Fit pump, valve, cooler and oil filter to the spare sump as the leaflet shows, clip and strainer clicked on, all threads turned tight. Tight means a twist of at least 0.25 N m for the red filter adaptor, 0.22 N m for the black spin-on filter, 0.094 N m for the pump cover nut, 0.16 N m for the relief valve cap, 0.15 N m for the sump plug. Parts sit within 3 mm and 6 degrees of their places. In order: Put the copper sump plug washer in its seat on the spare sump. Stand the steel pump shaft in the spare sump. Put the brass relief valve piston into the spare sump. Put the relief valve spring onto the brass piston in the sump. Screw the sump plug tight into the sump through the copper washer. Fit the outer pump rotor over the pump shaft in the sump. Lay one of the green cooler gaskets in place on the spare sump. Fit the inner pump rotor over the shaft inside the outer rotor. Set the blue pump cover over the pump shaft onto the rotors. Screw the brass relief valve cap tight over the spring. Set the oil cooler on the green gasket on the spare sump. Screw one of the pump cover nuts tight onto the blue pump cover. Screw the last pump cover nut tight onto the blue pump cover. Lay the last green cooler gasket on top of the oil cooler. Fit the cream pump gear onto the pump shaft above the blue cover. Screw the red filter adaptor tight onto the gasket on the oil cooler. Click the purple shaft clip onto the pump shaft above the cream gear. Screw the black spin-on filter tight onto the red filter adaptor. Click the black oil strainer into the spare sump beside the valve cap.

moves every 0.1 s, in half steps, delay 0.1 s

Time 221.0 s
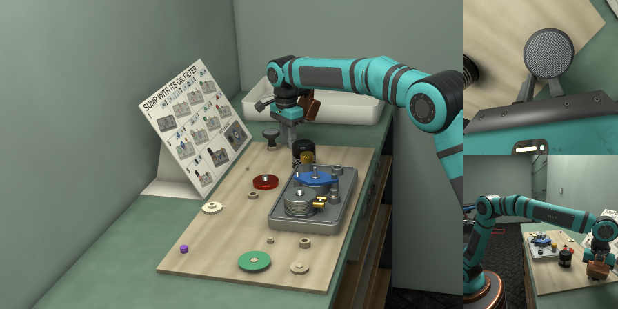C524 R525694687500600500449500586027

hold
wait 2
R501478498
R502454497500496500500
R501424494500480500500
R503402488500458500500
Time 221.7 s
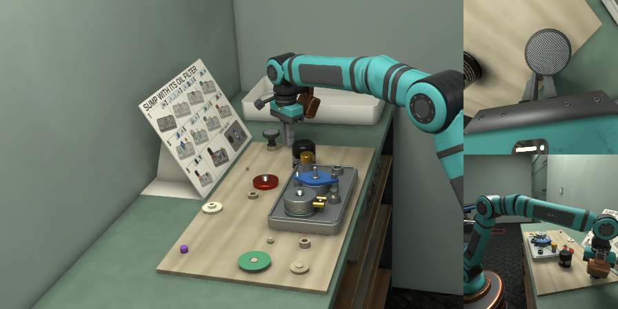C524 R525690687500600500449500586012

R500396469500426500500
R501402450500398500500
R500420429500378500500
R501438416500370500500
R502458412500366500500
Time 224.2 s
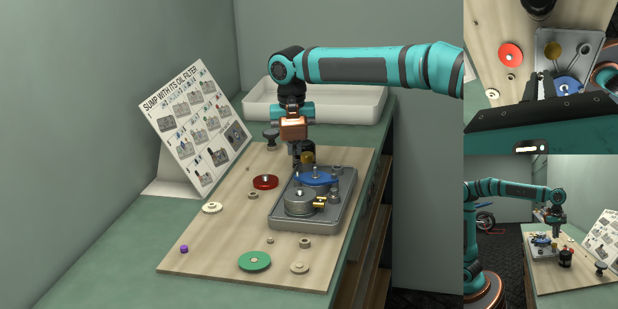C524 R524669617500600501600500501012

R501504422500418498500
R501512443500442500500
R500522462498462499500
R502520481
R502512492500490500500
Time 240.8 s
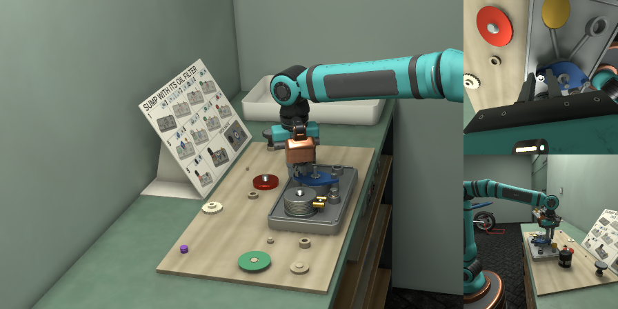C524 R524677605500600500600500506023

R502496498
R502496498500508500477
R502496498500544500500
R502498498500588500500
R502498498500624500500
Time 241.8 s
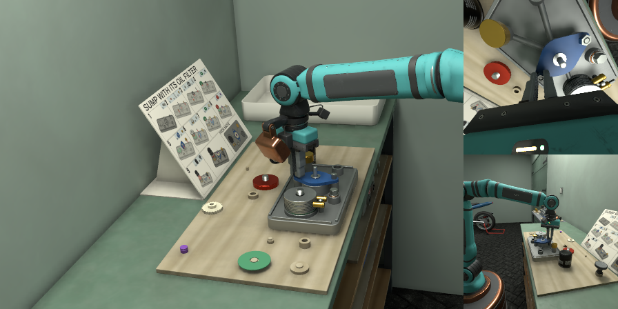C524 R524677605500600500556500417012

R501498498502652501500
R501498498502652501500
R500498498500652500500
R500498500500652500500
R500498500500650500500
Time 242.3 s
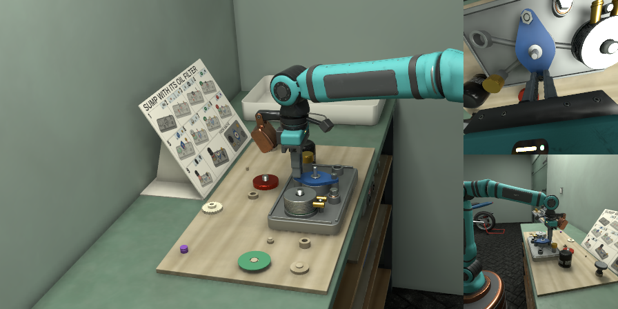C524 R524677604500600500460500408012

R500498500500650500500
R500498500501650502500
R500498500502652501500
R500498500502652501500
R500498500500652500500
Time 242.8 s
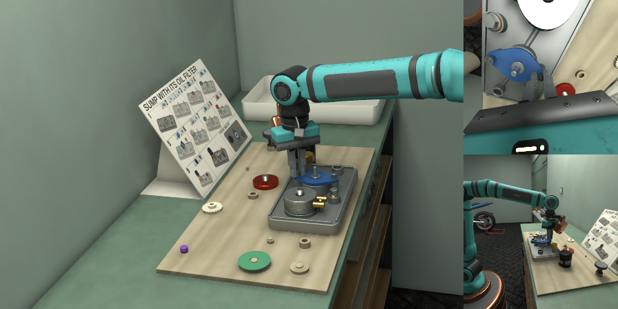C524 R524677604500600500401500484012

R502498500500652500500
R502498500500652500500
R502498499500652500500
R502498499500650500500
R501498499500650500500
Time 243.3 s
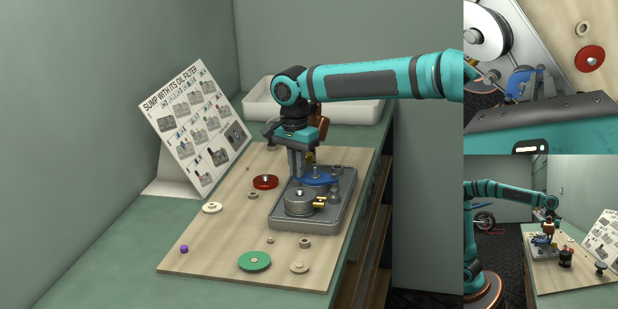C524 R524677604500600500434500575012

R503498500500650500500
R503498499500652500500
R502498498500644500500
R502498498500608500500
hold
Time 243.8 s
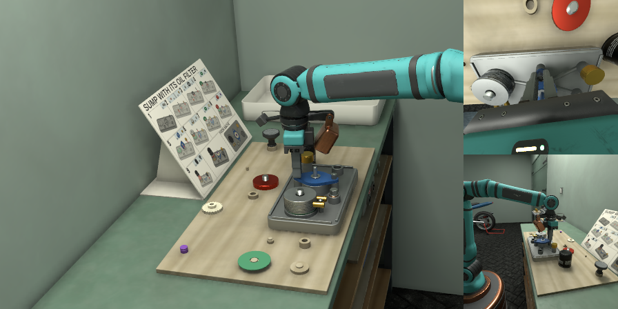C524 R524677605500600500526500596012

hold
hold
hold
hold
R502496499500456500511
R502496499500412500500
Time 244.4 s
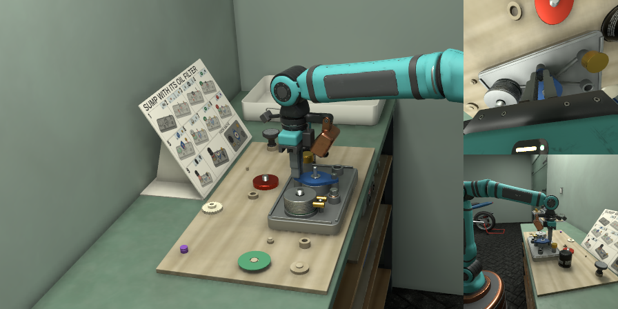C524 R524678605500600500544500590012

R502496499500372500500
R501498498500356500500
R502498498500350500500
R502498498500350500500
R502498499502348501500
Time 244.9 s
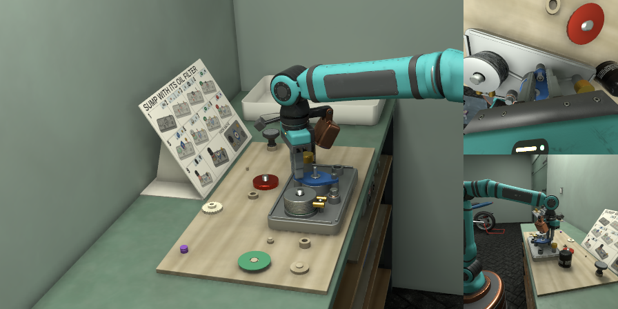C524 R524677605500600500472500596023

R501496498502348501500
R501496498502348501500
R500496497502348499500
R501498497502350499500
R501498498500350500500
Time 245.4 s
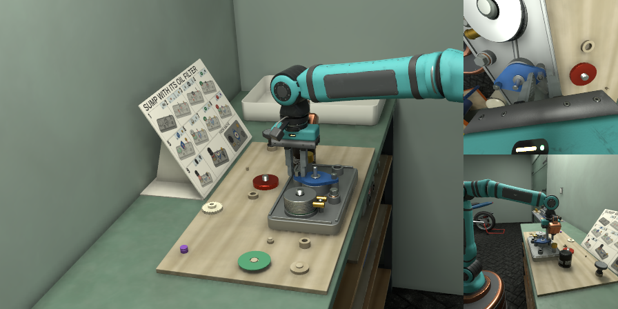C524 R524677605500600500404500528023

R502498498500350500500
R502498498500348500500
R501496498500348500500
R502496497500348500500
R503496497500348500500
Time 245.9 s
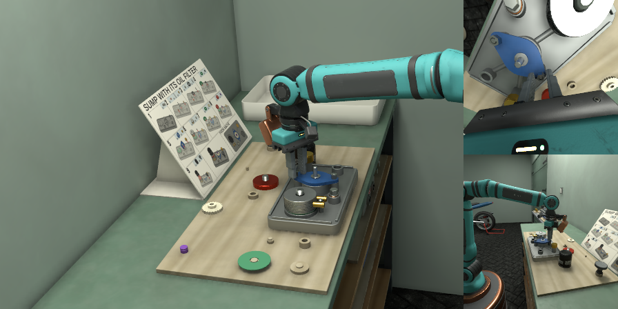C524 R524678605500600500419500442023

R503498498500348500500
R502498499500348500500
R501498498500348500500
R500498498500348500500
R500498498500350500500
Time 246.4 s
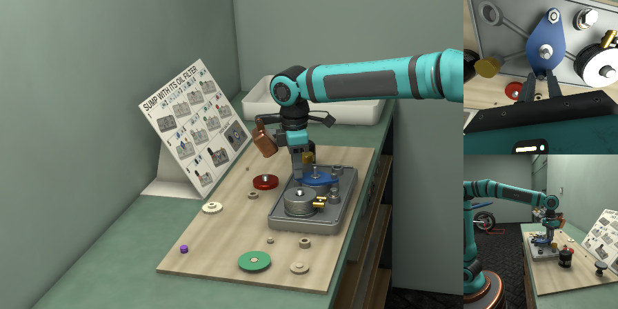C524 R524677605500600501516501401023

R501496498500350500500
R501496498498350499500
R503496497499348499500
R503498498500356500500
R501498497500392500500
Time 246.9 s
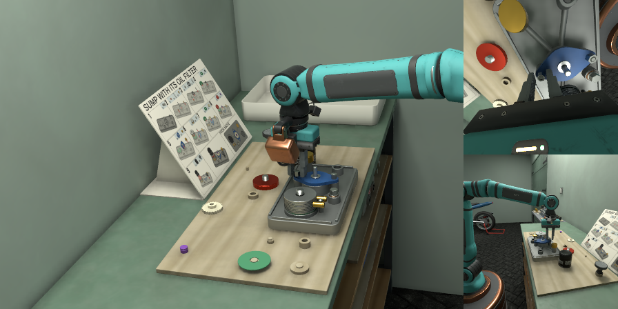C524 R524677605500600500592500460023

hold
hold
hold
hold
hold
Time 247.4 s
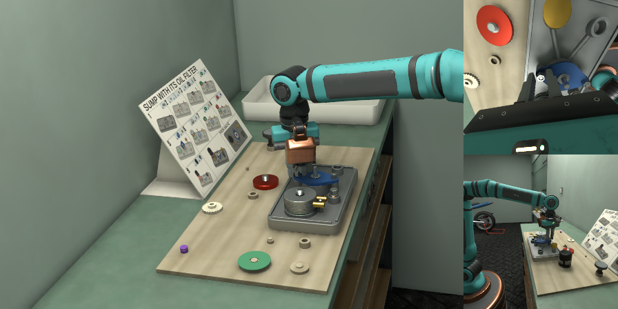C524 R524677605500600500600500507023

R502498498500544500477
R502498498500588500500
R502498498500628500500
R502498498500644500500
R502498499500650500500
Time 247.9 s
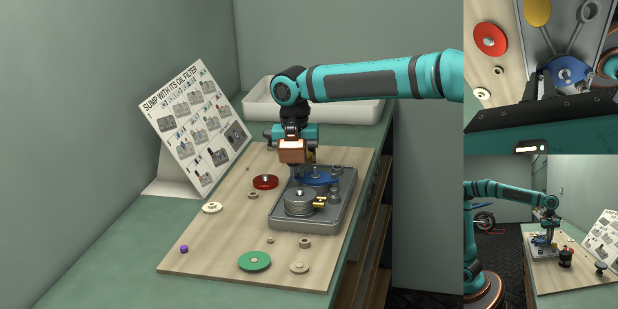C524 R524677605500600500596500473012

R502498499500650500500
R502498499500652500500
R501498498500652500500
R501498498502652501500
R501498498502652501500
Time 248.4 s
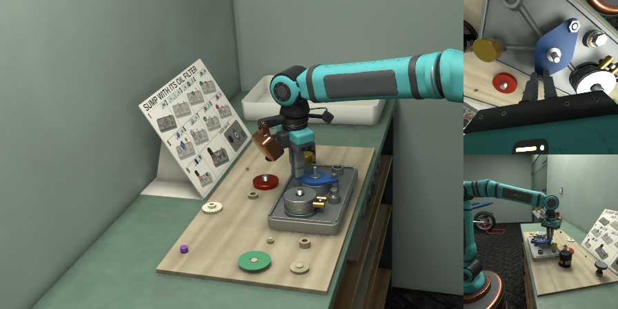C524 R524678605500600500530500404012

R500498498500650500500
R502498498500652500500
R502498499500652500500
R502498499500652500500
R502498499500652500500
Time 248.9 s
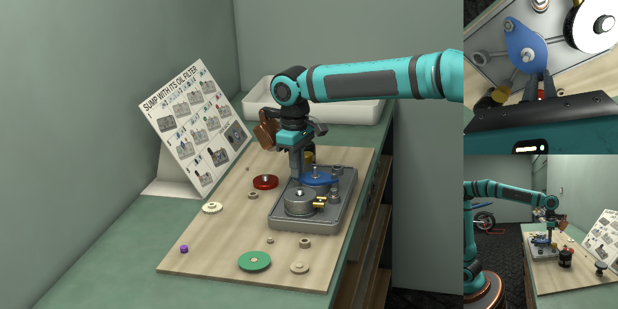C524 R524678605500600500435500424012

R501498498500650500500
R501498498500650500500
R501498498500650500500
R502498500500652500500
R502498500500652500500
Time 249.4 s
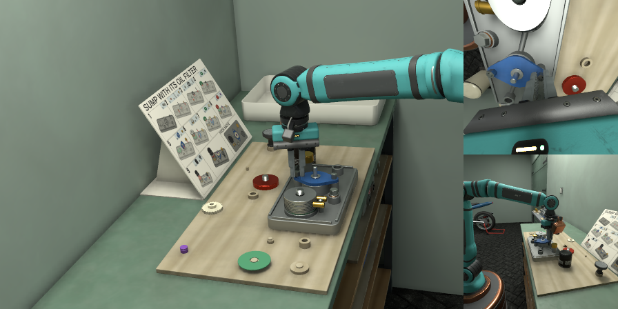C524 R524678605500600500400500504012

R502498499500652500500
R502498499500652500500
R501498499500652500500
R501498498500652500500
R501498498500652500500
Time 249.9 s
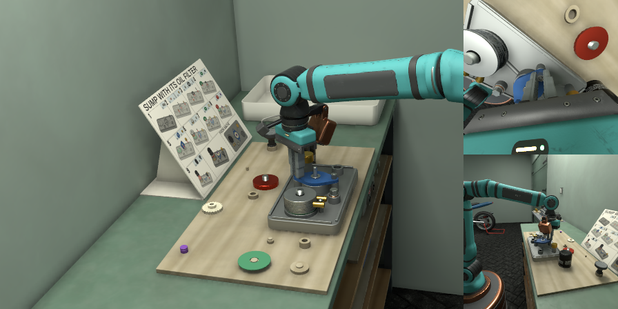C524 R524678605500600500459500591012

R502498498500644500500
R502498498500606500500
R502498500500562500500
hold
hold
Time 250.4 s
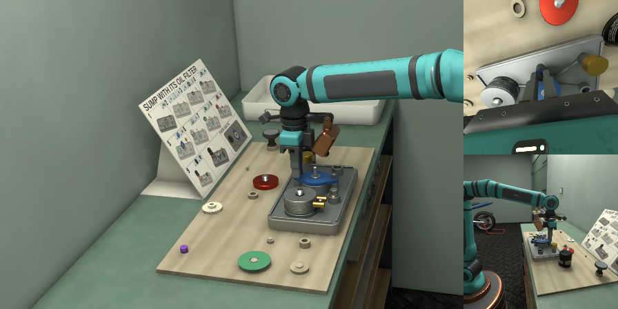C524 R524678605500600500537500593012

hold
hold
R502498499500456500511
R502498499500410500500
R502498499500372500500
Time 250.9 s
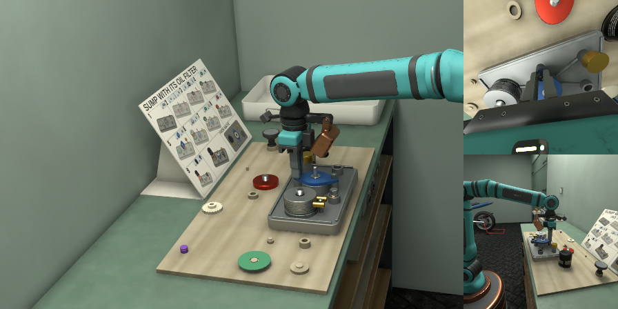C524 R524678605500600500541500591014

R501496498500356500500
R502496498500350500500
R500496496500348500500
R501498498500348500500
R501498498500348500500
